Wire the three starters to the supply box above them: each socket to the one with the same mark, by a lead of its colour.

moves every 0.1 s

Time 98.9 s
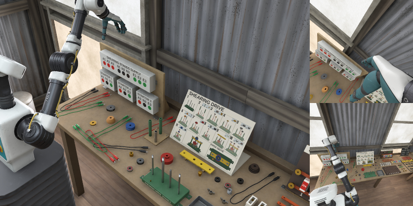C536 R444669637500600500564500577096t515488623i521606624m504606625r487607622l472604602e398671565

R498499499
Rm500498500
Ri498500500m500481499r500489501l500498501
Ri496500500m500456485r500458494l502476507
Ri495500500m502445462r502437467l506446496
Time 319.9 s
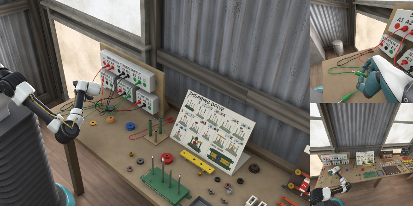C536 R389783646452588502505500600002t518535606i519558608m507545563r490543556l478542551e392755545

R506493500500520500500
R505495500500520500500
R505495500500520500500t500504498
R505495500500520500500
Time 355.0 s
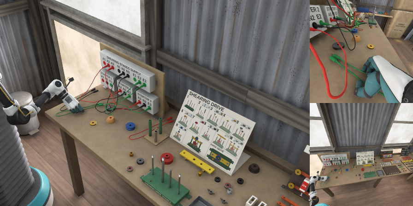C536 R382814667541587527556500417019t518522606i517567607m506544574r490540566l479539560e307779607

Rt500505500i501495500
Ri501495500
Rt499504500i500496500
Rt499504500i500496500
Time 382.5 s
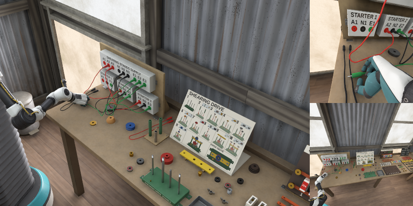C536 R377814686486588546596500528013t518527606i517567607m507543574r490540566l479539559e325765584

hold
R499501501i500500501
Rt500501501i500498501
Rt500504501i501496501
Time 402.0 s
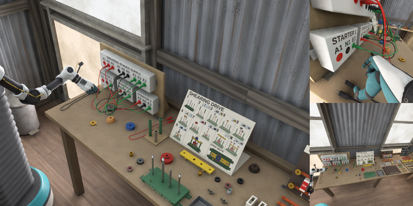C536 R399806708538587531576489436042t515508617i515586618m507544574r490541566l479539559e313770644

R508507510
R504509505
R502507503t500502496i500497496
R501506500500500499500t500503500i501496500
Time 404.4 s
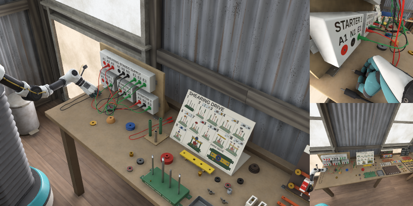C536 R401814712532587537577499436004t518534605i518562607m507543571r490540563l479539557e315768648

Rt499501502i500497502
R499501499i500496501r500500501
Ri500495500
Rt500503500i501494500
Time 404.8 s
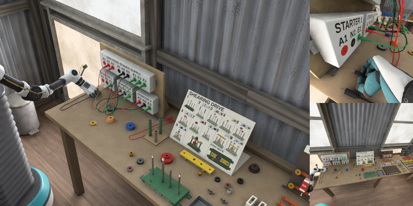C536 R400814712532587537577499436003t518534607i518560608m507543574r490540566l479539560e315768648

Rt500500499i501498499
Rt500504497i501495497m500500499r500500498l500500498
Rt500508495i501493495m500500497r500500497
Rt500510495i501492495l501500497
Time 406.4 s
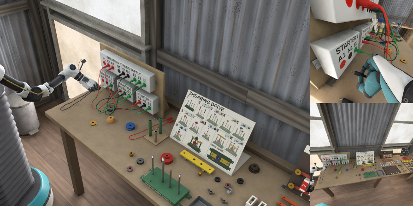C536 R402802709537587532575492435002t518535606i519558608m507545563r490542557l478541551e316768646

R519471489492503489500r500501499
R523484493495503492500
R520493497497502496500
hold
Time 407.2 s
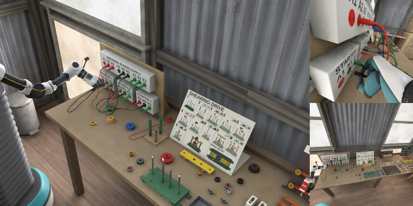C536 R412794706548585523571478433002t518534606i519558608m507545563r490543556l478541551e320764649

R501499501502502500500
R501498501
R500498501
R501497502500501500500
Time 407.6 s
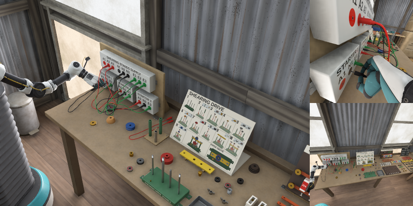C536 R412795706548584524570479432002t518534606i519558608m507545563r490543556l478541551e320763650

R501498502
R501497502
R501497502
hold
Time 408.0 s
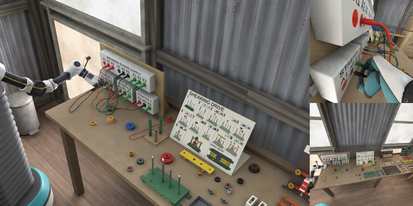C536 R413794707548585523569479431002t517535606i519558608m507545563r490543556l478541551e321762652

hold
Rt502505498
Rt502506497i501494497
Rt502507497
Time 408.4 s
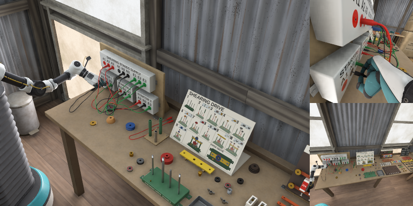C536 R413794707548584523569479431002t518535606i519557608m507545563r490543556l478541551e321762652

Rt502513494i502488493m500500501r500500501l500500501
R500497501t503521488i504481487
R501497503t504524484i505478483
R502497504t505525483i506476482
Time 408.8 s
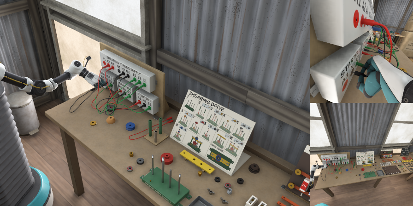C536 R414794708548585523569479431000t517536605i518558608m507545564r490542557l478541552e321761652

R502498505m500500499r500501499
R502498506l501500499
R501497506
R501497506
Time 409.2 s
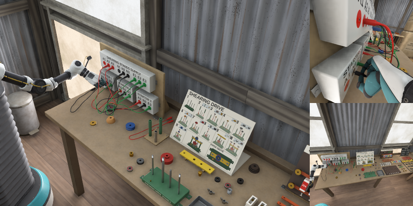C536 R414794709548585523569479431000t517536605i518558608m507545563r490543556l478541551e321760654

R502497507
R503497508
R503497509
R503497511
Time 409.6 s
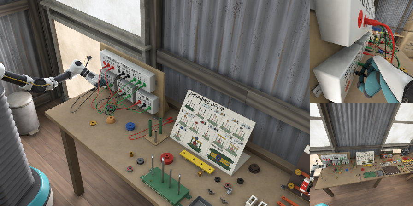C536 R415795709548585522569479430000t517537605i518558608m507545563r490543556l478541551e322759656

hold
R502497509t504524484i506475481
hold
hold
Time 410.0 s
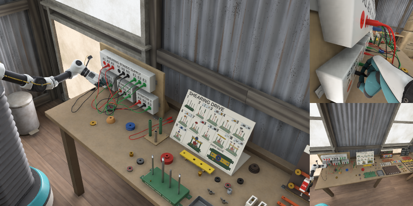C536 R415794710549584523569479430000t516538605i518559608m507545563r490543556l478541551e322758657

hold
R499497503t505522485i506476482
R498498499t504518489i505479486
R498498499t503515491i504482488
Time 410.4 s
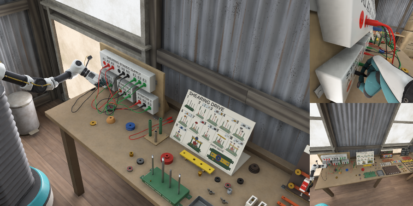C536 R415794710548584523569479431000t517537606i518558609m507545563r490543556l478541551e322759655

R497498499t502511493i503487492
R498498500t500504498i501495498
R497498499t500499500i500501500
R491496493t500497500i500503500
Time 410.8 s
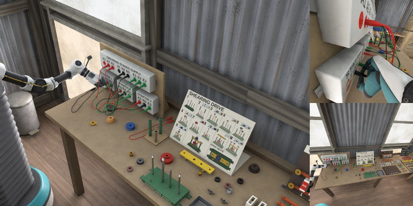C536 R415794710548584523569479431002t517536606i518560609m507545563r490543556l478541551e322760655

R482494485t500499500i500501500
R474490484501499503500t500497500i500502500
R469486490503499506500t500495500i499505499m500499503r500499502l500499501
R465491505505500508500t500495501i499504499m500499506r500500504l500498505
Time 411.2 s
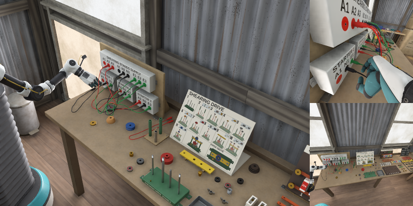C536 R406791705545586526571483431006t517533606i518563609m507544563r490543556l478541551e318767646

R463501517506500508500r500499504
R464512523506500507500m499500506r500497504
R468518522506500506500t500499500m499500506r500497504
R476524516504499504500r500499504l501500502
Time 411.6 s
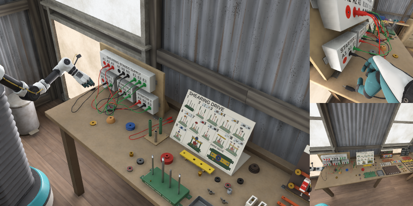C536 R391797714535587533572498430010t517530606i517565608m506543572r490540563l478539556e311769650

R482527511r500501503
R487527506501499501500r500500502
R491522505m500500501r500500502l500500502
R495513502500499500500
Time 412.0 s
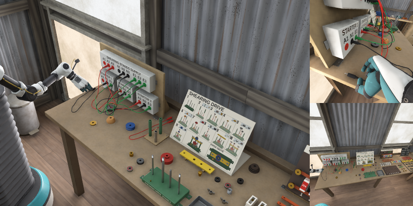C536 R386807717534587535573499431010t517529606i517565608m506543574r490540565l479539558e307770651

Rl500500502
hold
R499497500
hold
R502500503
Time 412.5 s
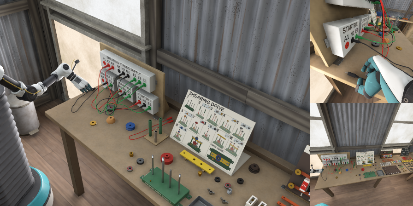C536 R386808717534587535573499432010t517529606i517565608m506543574r490540566l479539560e306770651

R508504508
R511508511501500501500
R510509510
R506510506
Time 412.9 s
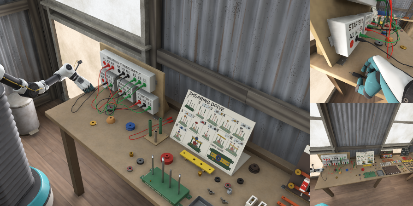C536 R390811721533588535573500432010t517529606i517565608m506543574r490540566l479539560e309766656

R503509503
R501507501
hold
R499501500
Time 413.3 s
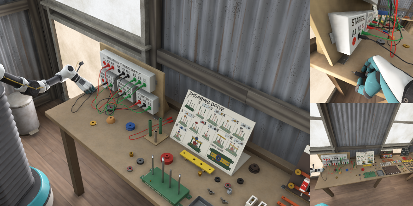C536 R391814722533587536573500432010t517529606i517565608m506543574r490540566l479539560e310764657

hold
Rt500505500i500495500
hold
hold
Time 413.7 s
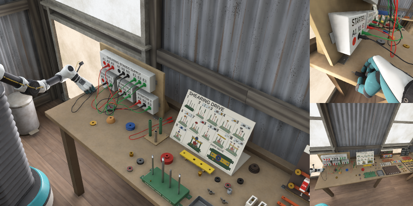C536 R391814722533587536573500432007t517531606i518563608m506543574r490540566l479539560e310764658

Ri501495500
hold
Rt500497500i501495500
Rt500500499i500498499
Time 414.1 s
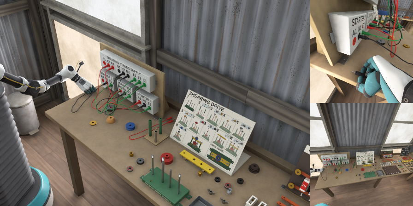C536 R391814722533587535573500432003t518533606i519559608m506543574r490540566l479539560e310764658

Rt500505498i500494497m500500498r500500497l500500498
Rt501510496i501492495m500500497
Rt501510496i502492496m500500497r500500497l501500497
Ri502492496m500500497r500500497
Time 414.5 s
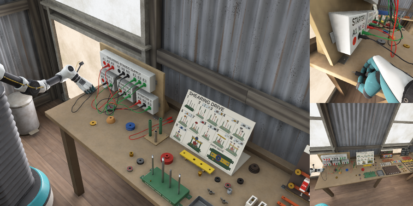C536 R391814722533587535573500432001t518535605i519557607m506543571r490540563l479539557e310764658

Rm500500497r500500497l501501498
Ri501491496m500500497r500500497l501500498
Rm500500497r500500497l500500498
hold
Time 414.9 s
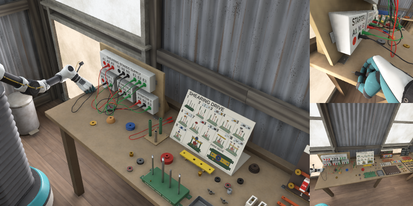C536 R391814722533587536573500432000t518535605i520557607m506543568r490540560l479540555e310764658

R498498499m500500497r500501497l500500498
R497489497
R496477496t501507497i501493496m500500497l500501498
R495467494t500504498i500496497m500501498r499501499
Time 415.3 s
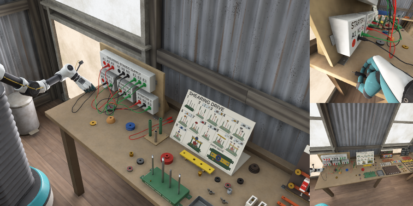C536 R391811722533587536573500432000t518535606i519557607m506543564r491541557l479540552e309765656

R495463492t500503499i500496498
R494456487500501499500m500501499r499501499l500501499
R494450484501501499500r500501499
R495454484501501499500t501504498
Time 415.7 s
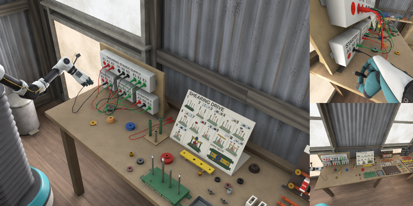C536 R389794717534587536573500431002t518534606i519557608m506545563r490542556l478541551e309768652

R496462486t501505497i501495497r500501500
R497468487500501499500t501506497i501494497
R497469488t500504498i501496498
R499470486500501499500
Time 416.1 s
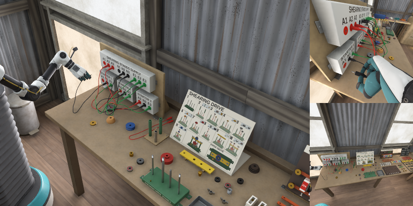C536 R388780712535586536572500431002t518535606i519557607m506545563r490543556l478541551e311769649

R502471484500501498500
R504471483
R504472483499501498500
R508474482499501497500
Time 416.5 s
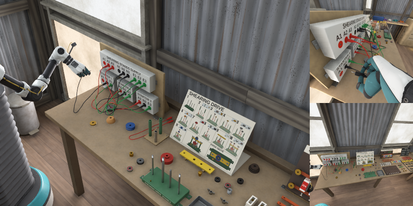C536 R390769705537586536571498430002t518535606i519557607m506545563r490543556l478541551e315768647

R511478480499501497500
R513479479498501497500
R513480478498501497500
R515481478498501497500
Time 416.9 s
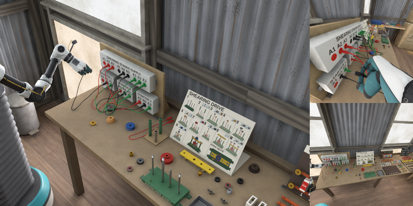C536 R395761697541585533570494429002t518535606i519557607m506545563r490543556l478541551e322766642

R517484479498501497500
R518484479497501497500
R518486479497501497500
R520488480496501497500
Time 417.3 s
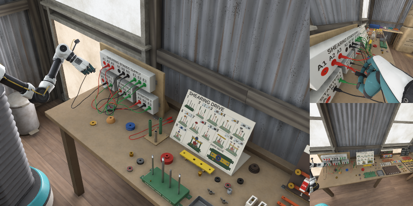C536 R402756689545584530569489429002t518535606i519557607m506545563r490543556l478541551e330764635

R522492482496501497500
R524494482496501498500
R526496482495501498500
R536500481493501499500
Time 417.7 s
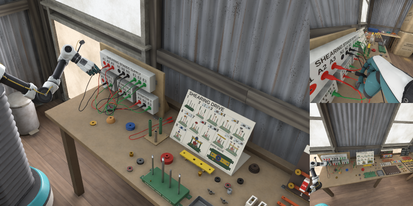C536 R413754681548584524568482429002t518535606i519557607m506545563r490543556l478541551e337759628

R546503482492502499500
R546504492493502499500
R538504505495501499500t501505498i501495498
R528502515t501506498i501494497
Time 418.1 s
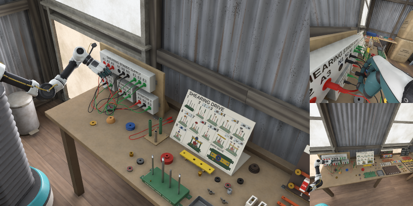C536 R431756677549586515566475429002t518535606i519557608m506545563r490543556l478541551e342753632

R520500517t501507497i501493496
R509499512t501508496i501492496
Ri501491495
Rt501506497i500495497
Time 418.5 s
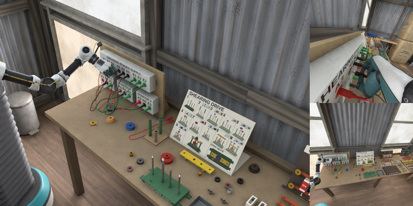C536 R437757682549586514566474429001t518535606i519557607m506545563r490543556l478541551e342750640

Rt501503498i500497498
hold
hold
R500498501499498500500
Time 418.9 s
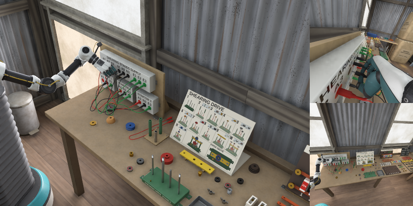C536 R437757682549586514566474429002t518535606i519558607m506545563r490543556l478541551e342750639

R501498501499496500500
R502497501
hold
R501497501
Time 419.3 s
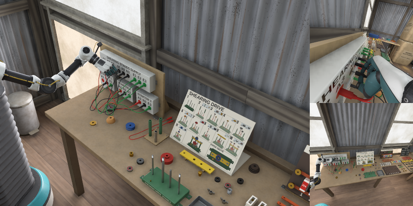C536 R438757682549586515568474432002t518535605i519558607m506545563r490543556l478541551e342750639

R501498502
R501498503
R500498502
hold
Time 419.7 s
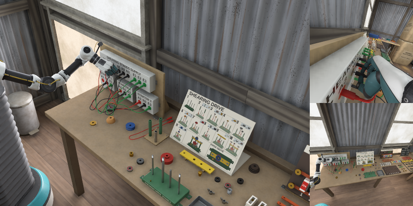C536 R439757683549586515568474432002t518535605i519558607m506545563r490543556l478541551e342749641

Rt500504499i501495498
Rt500505498i501494497
R499498500t500506498i501493497
Rt501507497
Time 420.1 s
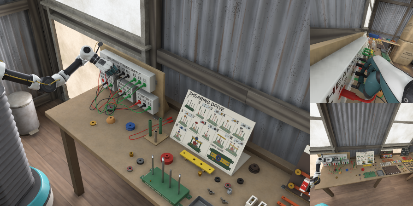C536 R439757683549586515568474432002t517535606i519557607m506545563r490543556l478541551e342749641

R500498501t502514493i502487493m500500501l500500501
Rt503522486i504480485r500500501
R500499503t504524483i505477482
R501499504t504525483i504476481r500500499l501500500
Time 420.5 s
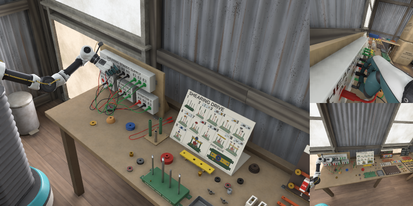C536 R439757684549586515568474432000t517536605i519557608m506545564r490543557l478541552e342748642

R501498505m500500499
R501498505l500500499
R501498506
R501498506500499500500
